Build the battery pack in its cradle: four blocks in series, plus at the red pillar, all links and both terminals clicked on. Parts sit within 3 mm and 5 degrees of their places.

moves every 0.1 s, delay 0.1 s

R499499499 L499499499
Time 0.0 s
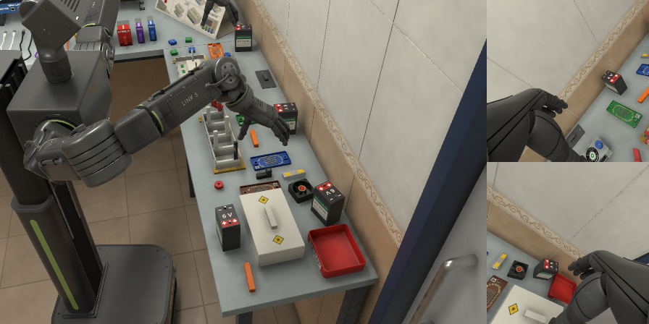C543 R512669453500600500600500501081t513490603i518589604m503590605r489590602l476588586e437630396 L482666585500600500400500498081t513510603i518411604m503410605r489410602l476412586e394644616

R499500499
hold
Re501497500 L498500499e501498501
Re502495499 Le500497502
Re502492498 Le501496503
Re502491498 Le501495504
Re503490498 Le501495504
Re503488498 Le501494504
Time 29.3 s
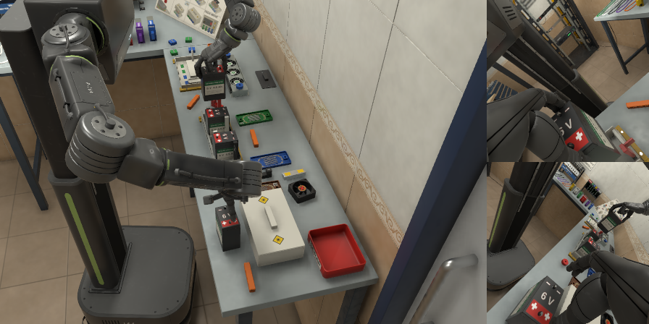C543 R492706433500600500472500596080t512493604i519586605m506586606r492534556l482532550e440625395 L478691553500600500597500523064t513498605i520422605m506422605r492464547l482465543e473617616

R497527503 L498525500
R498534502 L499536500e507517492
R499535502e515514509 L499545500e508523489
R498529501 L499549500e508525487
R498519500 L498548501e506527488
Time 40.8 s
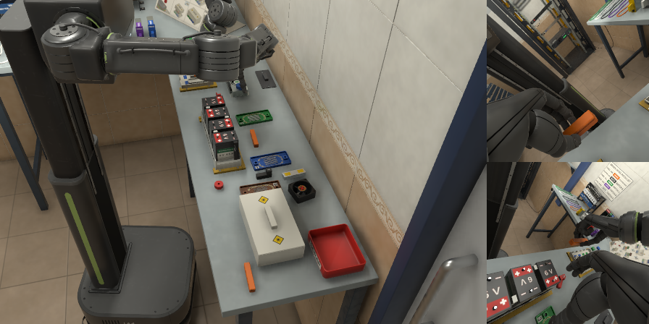C543 R495693543500600499438500579080t513493604i520586605m505586606r492534555l482533550e486622462 L462697572500600500597500523012t513472604i520448605m506448605r492465548l482466544e456621633

R511500509501541500500e499481494 Li499505499m499505498r500499499
R511499507501541499500e499479498 Ll500499499
R511499503501541499500e498474501 Lm500504498
R511499501501540499500e497468510 Lt501492498
R508499500501535500500e495464517 Lt501493498i499504499m500503499
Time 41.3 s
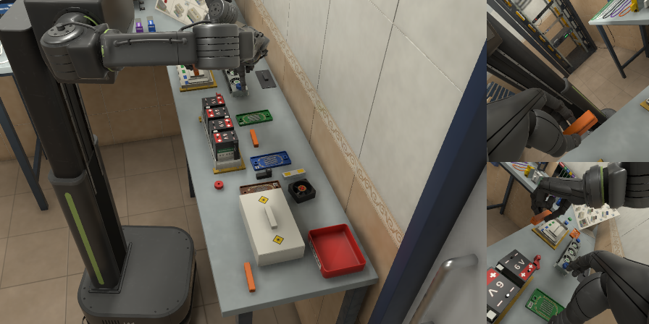C543 R501693547501600499490501600080t513493604i520586605m505586606r492534555l482533550e486612462 L462697573500600500597500524011t513472604i520448606m505448605r492464547l482465543e455621634

R506498499501529500500e493462524
R504498498501524501500e489458533 Lt501494499i500503499m500502500l500501501
R503499496500521501500e493475519 Lt501495499i500503499r500500501
R503500493500525501500e502508488 Lt500496499i500502499m500502499r500500502l501501502
R506500491500531500500e509541461 Lt500497499m500501499r500501502
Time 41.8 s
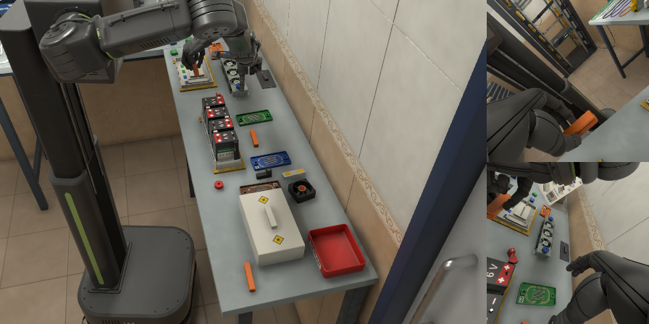C543 R503693546500600499527501596080t513493604i520586605m505586606r492534555l482533550e483601469 L462697573500600500597500524012t513473605i520448605m505448605r492464548l481465544e456621634

R512499488501538499500e510556457 Lt500498499i500501499r500501502l501501502
R516499485502541498500e506549469 Lr500501502l500501502
R515501484501542498500e503537484 Lt501494498i499502499m500502499
R512506485501542498500e502528496 L498500500t501489497i499505499m500504499
R511512486500542499500e502525502 Lt502483494i499508498m500508497r500499499l500499499
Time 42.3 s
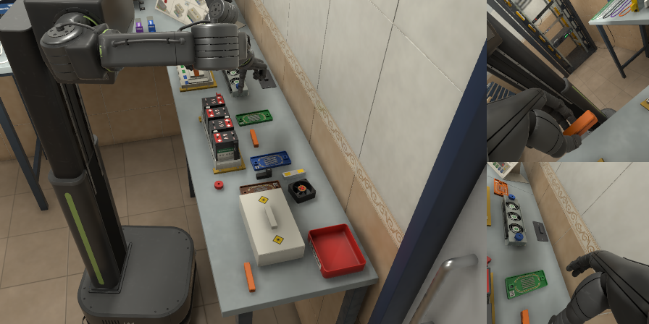C543 R507694542499600500566501575080t513493604i520586605m505586606r492534555l482533550e486615458 L462697572500600500597500524013t513473604i520448605m505448605r492466551l482467546e456621634

R511521485500541499500e501527509 Lt503476490i498513496m499511495r500499498
R510536486500538500500e500536513 Lt502480492i498512496l501499498
R509549487500533500500e499540519 Lt502483494i498509497m499509496r500500498
R506553490500524499500 Lt501487495i499508497m500506497r500499498l500499498
R502549493500515499500 Lt501490497i500506498m500504498
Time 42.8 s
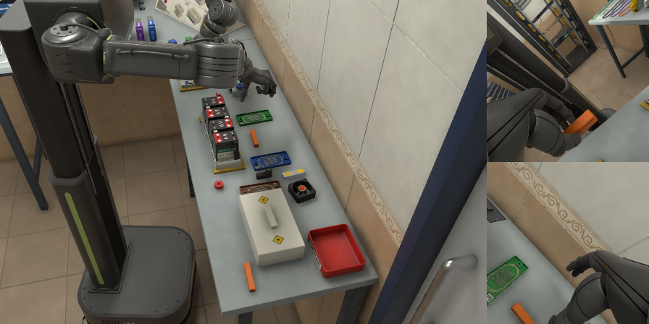C543 R512706537500600500596500527080t513493604i520586605m505586606r492534555l482533550e486631462 L462697572500600500597500524010t513471604i519449605m505449605r492465549l482466544e455621634

R500533496 Lt500493498i500504499m500503499
R498519498 Lt500494498i500503499m500502499
Lt500495498
Lt500495499i499502499m500502499r500501501l501501501
Lt501493498i499503499m500503499
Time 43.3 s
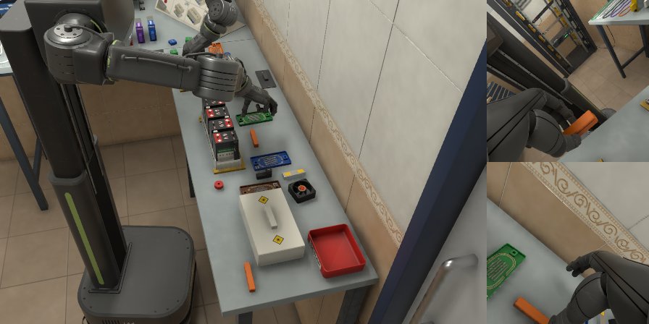C543 R513717536501600500598499518080t513493604i520586605m505586606r492534555l482533550e485637464 L462697572500600500597500524012t513473604i520449605m505448605r492464548l482465543e455621634

Lt501488497i499505499m500505499
Rt500502500i500497500m500499500 Lt502484495i499508498m499507498
Rt500508500i500492500m500493500 Lt502486495r500499499l500499499
Rt500512500i500487500m500489500 Lt501490497i499507498m500506498
Rt500511500i500488500m500489500 Lt501493498i499505498m500504498
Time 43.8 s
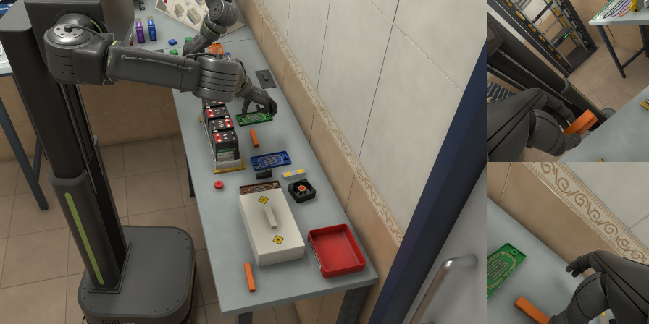C543 R513717536501600500598499518070t513498605i520580605m505582606r492534555l482533550e485637464 L462697572500600500597500524011t513471604i520448606m505449605r492464548l482465544e455621634

Rt500511500i500488500m500489500 Lt500495499i499504499m500503499
Rt499512500i500488500m500488500 Lt500496499i500503499m500502499r500500501l500501501
Rt500511500i500495500m500488500 Lt500497499i500502499m500501499r500501502l500501502
R499499499t500504500i500495500m500495500 Lt500497499
Rt500503500m500496500 Li500501500m500501500r500501503l500501502
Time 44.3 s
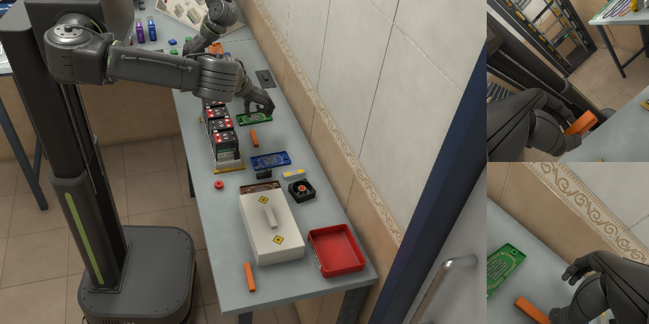C543 R513717536501600500598499518036t513515605i520564605m505564606r492534555l482533550e485637464 L462697572500600500597500524012t513473605i520449605m505448605r492465549l482466544e455621634

Rt500506499i500495500m500496499 Lt500496499m500501500l501501502
Rt500500499i500499500m500498500 Lt501491498i499504499m500503499
Rt500501500 Lt501493498i499504499r500500499l500500499
Ri500501500 Lt500495499
Lt500497499i500503499m500502499l500499499
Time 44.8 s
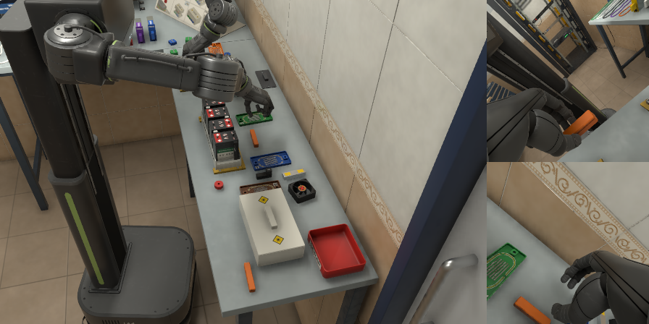C543 R513717536501600500598499518031t513517604i520561605m505561605r492534555l482533550e485637464 L462697572500600500597500524012t513472604i520448605m506448605r492465551l482467546e455621634

Li500502499l500500501
R498503498 Lt500497499r500500501
R497508498 Li500501500m500501500r500500502l500500502
R496513497e496516499 Lt501494499i500502500m500502500
R496516497e495519499 Lt501492498i499504499m499503499r499500500l501500500
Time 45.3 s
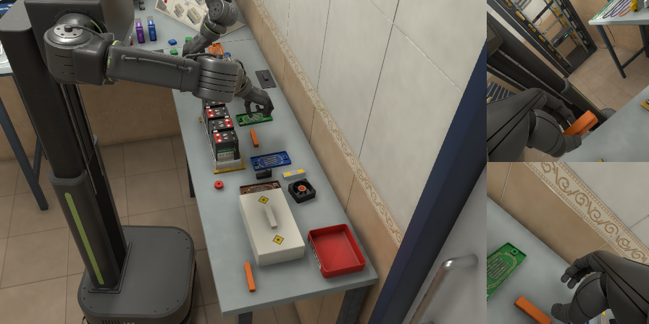C543 R513718535500600500598500518031t513518605i520561605m505561606r492534555l482533550e484639464 L462697572500600500597500524013t513473604i520448605m506448605r492465551l482466547e455621634

R497517497500500500500e495518499 Lt501494499i499504499r499500498l500500498
R498517498e495517501 Lt500496499i499503499
R498517499e496514504 Lt500497499m500502499r500500499l500500499
R499517499e496513504 Li500502499r500500501l501500501
R498517499500500500500e495514503 Lt500497499r500500502
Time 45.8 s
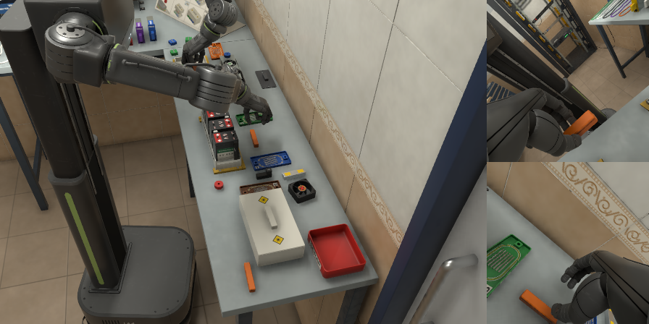C543 R512724535500600500598500518031t513518605i520561605m505561606r492534555l482533550e483644464 L462697572500600500597500524012t513473605i519448605m505448605r491465550l482466545e456621634

R499517499e494517502 Li500501500m500501500l501500502
R498517499e493519501 Lt501495499r500500502
R499517498e493519501 Lt501493498i500503499m500502499r500500501
R499517498e493517502 Lt500495499i500503499r500500499l500500499
R499517499 Lt500497499m500502499r500500499l500500499
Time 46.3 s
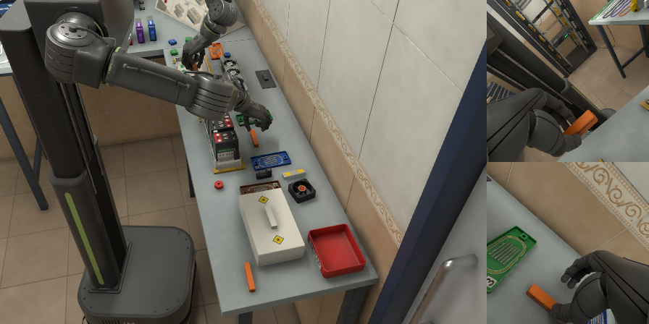C543 R512731535500600500598500518031t513518605i520561605m505561606r492534555l482533550e481651464 L462697572500600500597500524012t513473604i520448606m505448606r491465553l482466548e456621634

R499517499
R498517499 Li499502500
R499512499 Lt500495499r500500501l500500501
Lt501493498i499503499m500503499r501500500l501500500
Lt501494499m500502499r500500499l500500499
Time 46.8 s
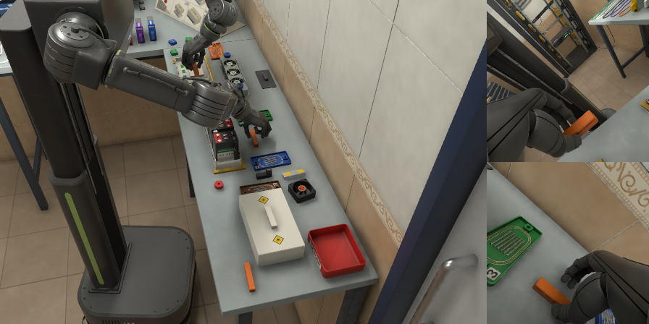C543 R512739535500600500598500518031t513518605i520561605m505561606r492534555l482533550e478656466 L462697572500600500597500524012t513473604i520448606m505448605r492465552l482466547e456621633

Lt500496499i500502499
R499500499
Lt500497500m500501500r500500501l500500501
Rt500502500i500498500m500498500 Lt500496499
R499501499t500505500i500495500m500494500
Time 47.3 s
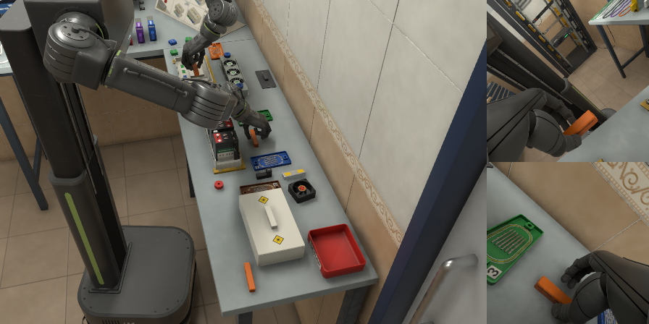C543 R512739535500600500598500518031t513518605i520561605m505561606r492534555l482533550e478656466 L462697572500600500597500524013t513473605i520448605m505448605r492466551l482466546e456621633

R499503499t500505500i500495500 Lt500497499
R499503499t500505500i500495500m500494500 Li500501500
Rt500505500i500495500m500495500 Lr500500501l501500501
Rt500504500i500495500 Lt500498500
Rt500507498i499496499m500495498
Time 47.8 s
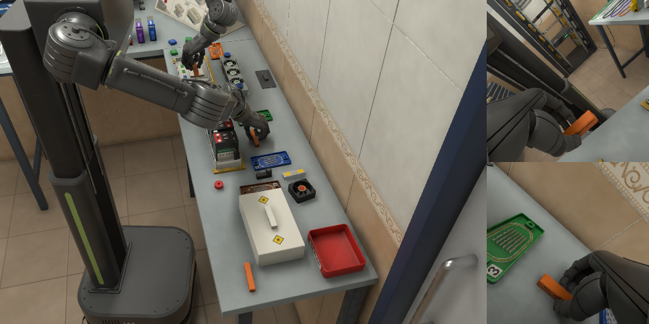C543 R512740535500600500598500518018t513524605i520555605m505553606r492534555l482533550e478657466 L462697572500600500597500524013t513473605i520448606m505448606r492465552l482466547e456621633

Rt502520492i498490496m500490495r500500498l500500498 Lr500500501
Rt502522491i498489496m500488495
R499495499t502522491i499489496m500488495r500500497 Ll500501501
R499488499t502524489i499487495m499487494l501500498
R498473499t502522491i499488496m499488494r500500498
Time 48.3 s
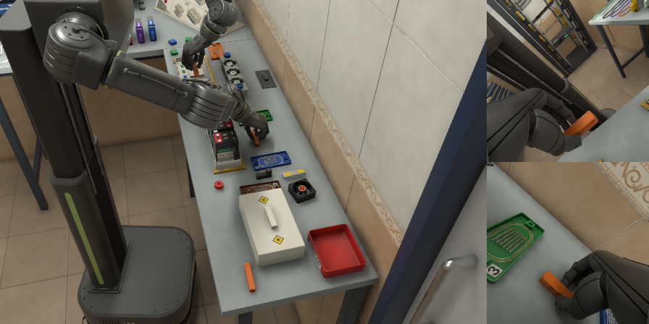C543 R512740535500600500598500518010t513529604i519551605m506550605r492534553l482533548e478657466 L462697572500600500597500524013t513474605i520448606m505448605r492465553l482467548e456621633

R497458499t501518493i498491497m499490495r500500498l501500498e512474490
R494444499t501513496i498494498m499493497r500500498l500500498 Lr500501501
R491435498500499500500t500509497i499496499m499495498r500500498l500500498
R482432497t500506498i500498499m499496498r500500498l500500498e512461483
R472435496500497501500t500504499m500497499r500501498e509464484
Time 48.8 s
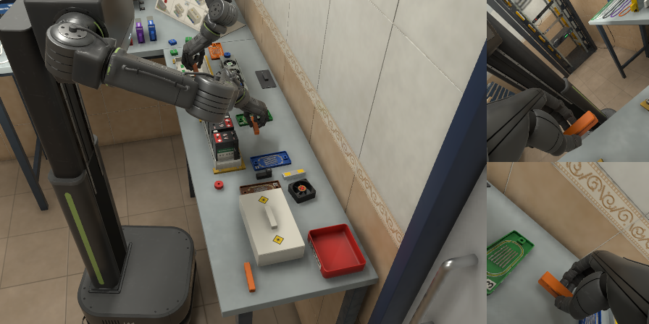C543 R511724535500600500598500518011t513528604i519551605m505550605r492534550l483533545e482648462 L462697572500600500597500524013t513474605i520448606m505448605r492466554l482467549e456621634

R457451495500496501500t500503499i500498499m500498499l500501499e506473488
R445472494499495501500t500507498i500497499m500496498e505477496
R446494494499495500500t501512496i499495499m499494497r499501500e503488503
R457509494t501517494i499493498m499492496r499501499e501498506
R473512496t502519493i499492497m499491496l500501499
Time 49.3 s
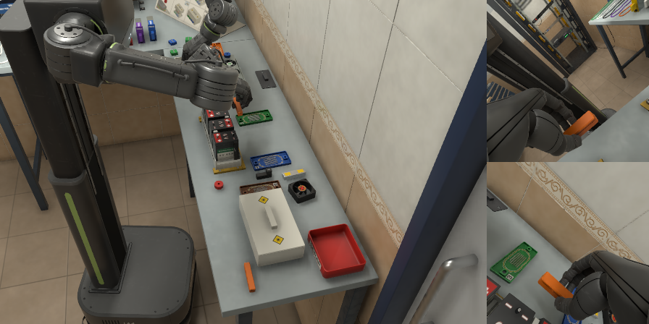C543 R494707533501600500597499523011t513527604i520551605m505550605r492535548l482534544e484637458 L462697572500600500597500524013t513474605i520448606m505448605r492466555l482467549e455621634

R485509498500499501500
Rr500501499
Rt501517494
Rt501516495i498493498m500492497
Rt501515495
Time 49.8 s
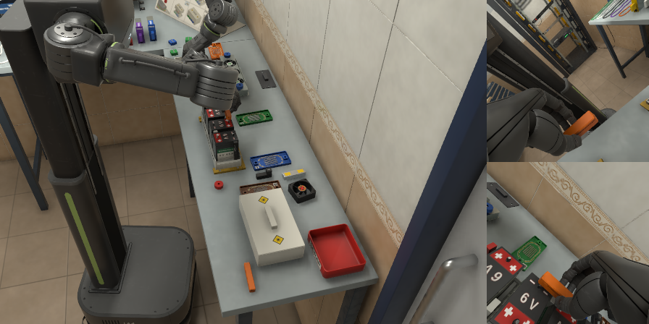C543 R489710533500600500597500524010t513528604i520551605m505550605r491536547l482535543e484638459 L462697572500600500597500524013t513474605i520448606m505448605r492466555l482467549e456621633

Rt501512496i499494499m500494498
R499502498500498500500t500509497i500496499m500495498
R499506497500496500500t500506498i500497499m500496498
R499509497500496500500t500504499i500498499m500497499
R499510498t500503499r500499501l500500501
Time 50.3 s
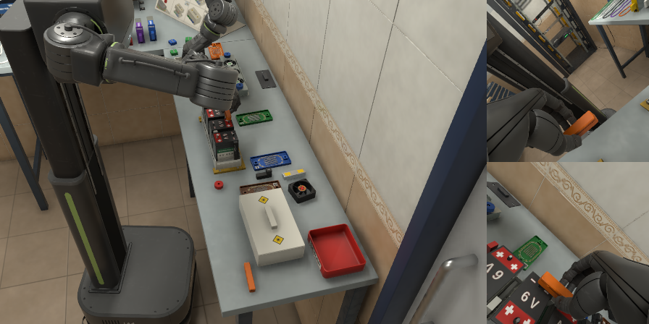C543 R489712533500600500596500527011t513527604i520551605m505551605r491536547l482535543e484639458 L462697573500600500597500524013t513474605i520448606m505448605r492466555l482467549e456621634

R499508499t500505499
Rt500508498i499497499m500496498
Rt500510497i499496499m499495498
Rr500501499l500500499
hold
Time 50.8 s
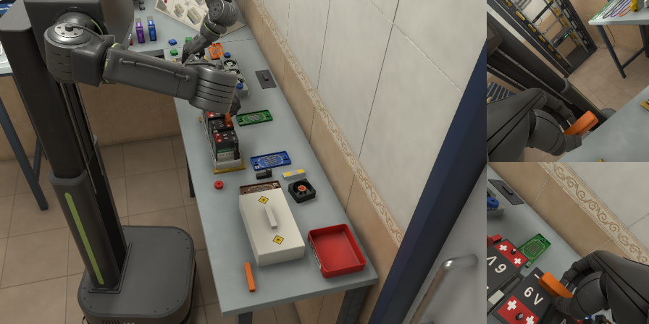C543 R489714532500600500596500528011t513527604i520551605m505551605r492535548l482535544e484640458 L462697573500600500597500524013t513474605i520448606m505448605r492466555l482467549e456621634

Rm500495498
Rt501509498
hold
Rt501508498
R499500498t500506498i500497499m500496499
Rt500504499i500498500m500497499
Rt500503499i500499500m500498499r500499501l501500501
Rt500503499r500499502l501499502
Rt500502500r500499503l501499503
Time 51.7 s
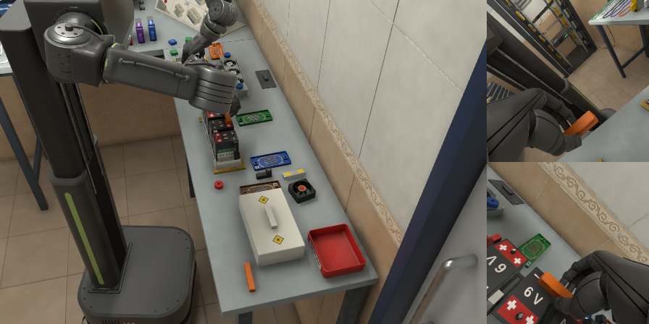C543 R489714532500600500596500528012t513526604i520551605m505551605r492535548l482535544e484640458 L462697573500600500597500524013t513474605i520448606m505448605r492466555l482467549e456621634

Rm500498500r500499503l500499503
Rt500505499i500498499m500497499
Rt500503499i500499499m500498499l500500501
R499501499t500501500i500499500m500500499r500500499l500500499
R499502499t500499500i500501500m500501500
Rt500498500i500502500m500502500
R498497499t500497500i500503500m500502500
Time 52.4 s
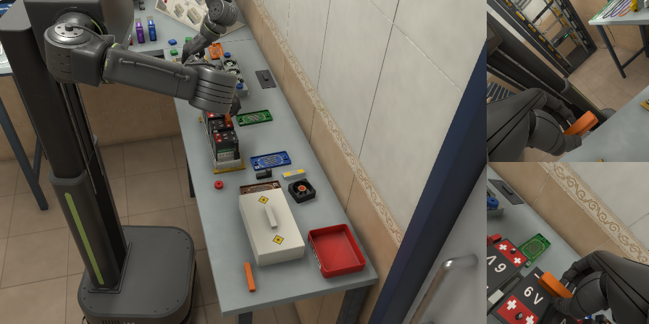C543 R489715532500600500596501528014t513526605i520552605m505552605r492534550l482534546e484640458 L462697572500600500597500524013t513474605i520448606m505448605r492466555l482467549e456621633

R498487499500502499500t500497500i500503500m500503500
R498481499501504499500i500503500m500504500r500500501l501500501
R499484499r500499502l500500501
R499491499500502500500r500499503
R499496499l500500501
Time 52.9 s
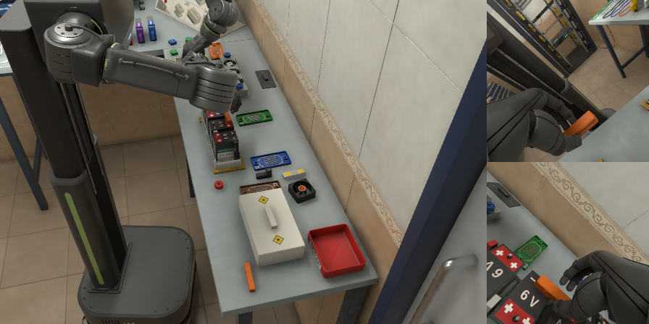C543 R489710532500600500597500525021t513523605i520556605m505556605r492534551l482534546e484639457 L462697572500600500597500524013t513474605i520448606m505448605r492466555l482467549e456621634

Rr500500502l500500501
Rr500500502l500500501
Rl500500501
Rt500505500i500496500m500496500r500500502l501499503
R499500499t500506500m500495500
R499501499i500496500m500495500
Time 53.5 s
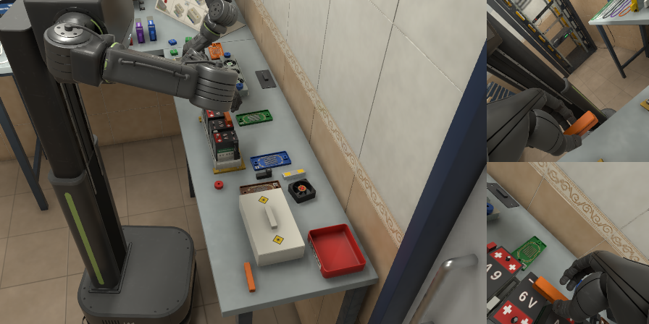C543 R489710532500600500597500525018t513524605i520555605m505555605r492533555l482533549e484639458 L462697572500600500597500524013t513474605i520448606m505448605r492466555l482467549e456621634

Rt499505500i500495500m500495500e501497501
R499501499t499504500m500495500
R499501499t500502500m500498500
R499503499t501510497i499496499m500496498r500500499l500500499
R499506499t500501500i500499500m500499500r500501500l500501500
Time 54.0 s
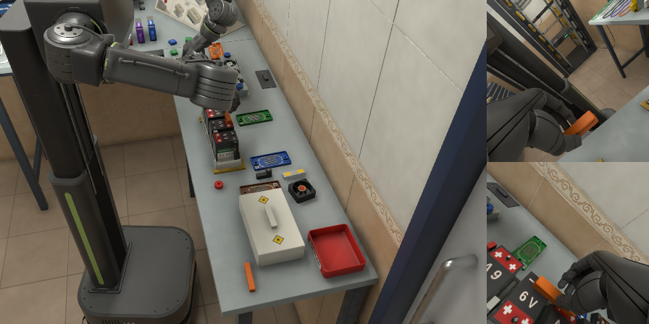C543 R489710532500600500597500525006t512531605i520549605m505548605r492533556l482533550e484638458 L462697572500600500597500524013t513474605i520448606m505448605r492466555l482467549e456621634

R498510499t500506498i499497499m500497499r500500499
R498512499t499496501i500500501m500501501r499500500l500500501
R499514498
R499514498t500494502
Rt500493502
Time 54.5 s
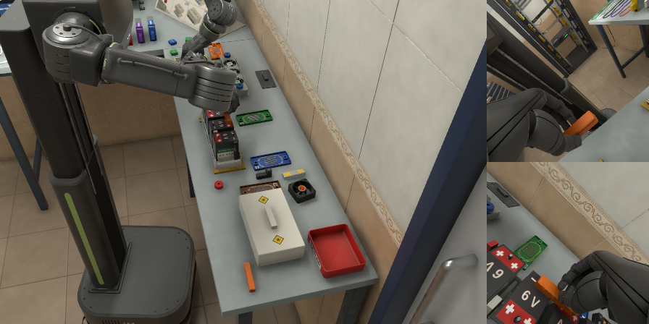C543 R489712533501600500597499525000t512536603i520547605m505546604r491534555l482533550e484639458 L462697572500600500597500524013t513474605i520448606m505448605r492466555l482467549e456621633

Rt500492503m500502502r501500500
Rt501491503
hold
Rt501490503m500503502
R499510498t501484503i501505500m500508502
R499502498t501476502i501512499m500515502
R499496498t501474502i501514499m500517502
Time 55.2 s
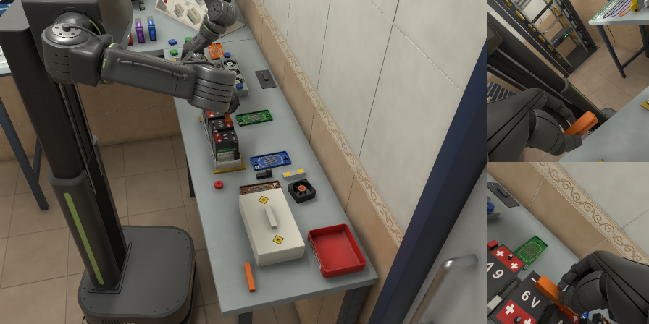C543 R489712532500600500597499525002t513535603i520550605m505548604r492534555l482533551e484639458 L462697572500600500597500524013t513474605i520448606m505448605r492466555l482467549e456621633

R498494498t501472502i500509500m500517502
R498491499t500494500i500501500m500502499
Rt499507500m500496499
R498499499t499511499i500498500m500494499
R499508499e500501502
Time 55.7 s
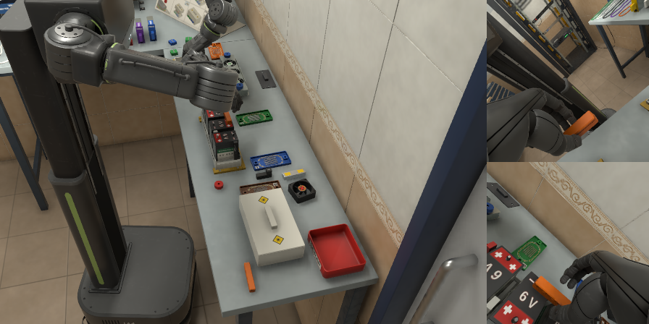C543 R489710532500600500597500525030t513516605i520558605m505559605r492534555l482533551e484639458 L462697572500600500597500524013t513474605i520448606m505448605r492466555l482467549e455621634

R500512499
R499510499
Rt500501500
hold
hold
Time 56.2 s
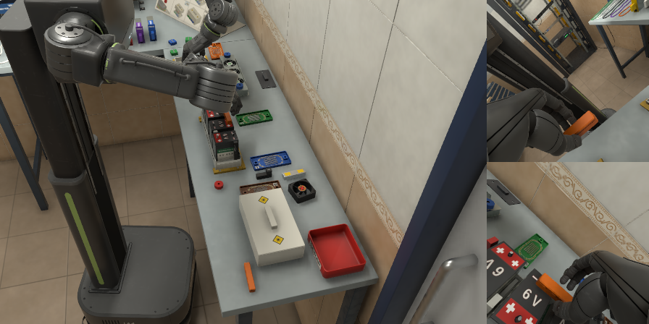C543 R489713532500600500597500525023t513522604i520557605m505557605r492534555l482533551e484640459 L462697572500600500597500524013t513474605i520448606m505448605r492466555l482467549e456621634

hold
hold
R500502499t500503500i500497500m500496500
R500504499t500504500
R499504499i500496500m500495500
Rt500503500i500496500m500496500
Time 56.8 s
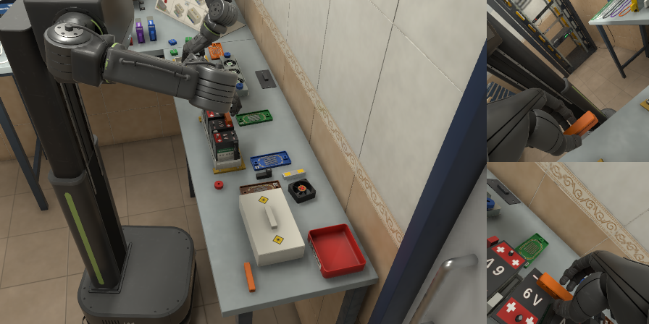C543 R489714532500600500597500525017t513525604i520555605m505554605r492534555l482533551e484640459 L462697572500600500597500524013t513474605i520448606m505448605r492466555l482467549e456621634

Rt500499500i499500500m501500500
Rt500504499i499499500m500498499r500500499l500500499
R499497499t500506498i499498499m500497498r500500497l500500498
R499495499l501500498
R499494499m500497499l501500498
Rr500500498l501500498
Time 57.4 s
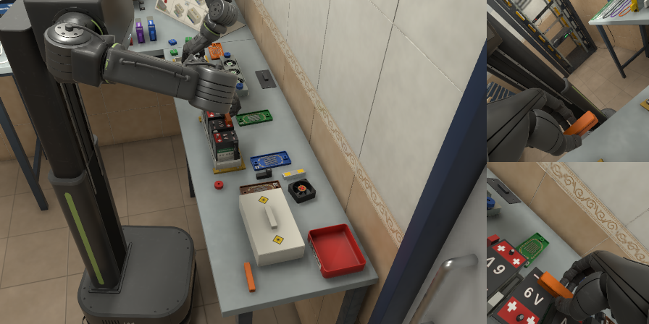C543 R489714532500600500597500525012t513527604i519552605m505552605r492534553l482533549e484640458 L462697572500600500597500524013t513474605i520448606m505448605r492466555l482467549e456621634

Rr500500498l500500498
Rr500500498l500500498
Rr500500498l500500498
hold
Rt500504499i500499500
R499500499t500501500m500499500
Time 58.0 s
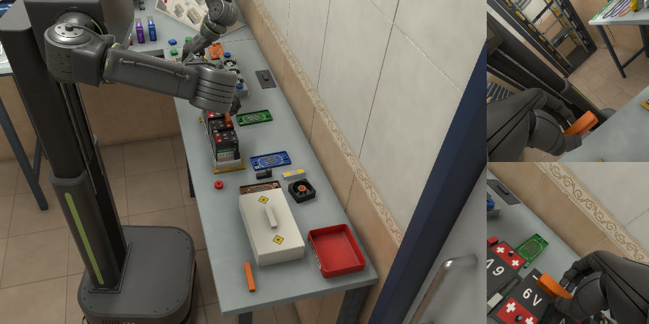C543 R489713532500600500597500525013t513526604i520552605m505552605r492533550l482533545e484640458 L462697572500600500597500524013t513474605i520448606m505448605r492466555l482467549e456621634

R499499498t500499500i500501500m500501500r500500501l500500501
R500492492t500499500i500502500m500502500
R501485483t500498500i500503500m500502500e502484483 L499500497
R503481465500501500500t500497500i500503500m500503500e502469472 L502504490
R505482448t500495500i500504500m500505500r500500502l500500501e498464457 L506508479
R507485435l500500502e491466444 L513515465
R509489429500501500500t500497500m500503500l500500502e481478430 L518521452
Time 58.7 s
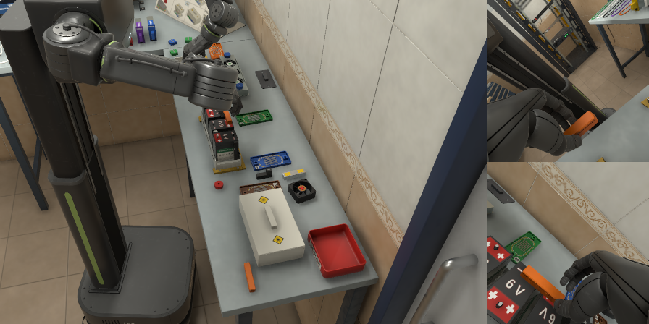C543 R490709524500600500597500525020t513523604i520556605m506556605r492533551l482533546e484633451 L463698570500600500597500524013t513474605i520448606m505448605r492466555l482467549e458621632

R509493426i500502500r499500502l500500502e472486427 L521525444
R509496425500502500500e465489428 L520527442
R508498426r500500502l500500502e455497426 L517524449
R507499426t500499501i500500501e446501428 L513518459
R507499427500501500500e438504431 L507511474
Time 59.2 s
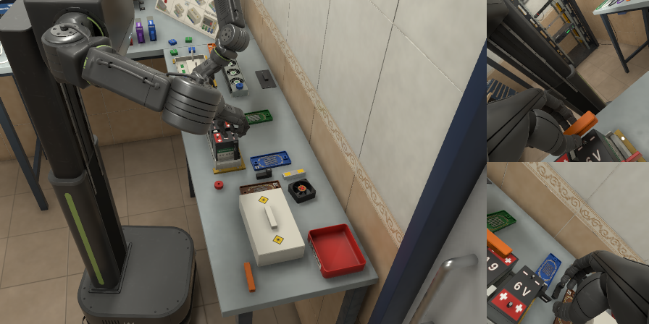C543 R495706493500600500597500523026t512520604i520559605m506559605r492533554l482533550e469627417 L471708549499600501597500524013t513474605i520448606m505448605r492466555l482467549e477629611

R508499426500501500500r500501501e434502439
R508500426500502500500e433503449
R508500426
R509500426
R509499426499501500500
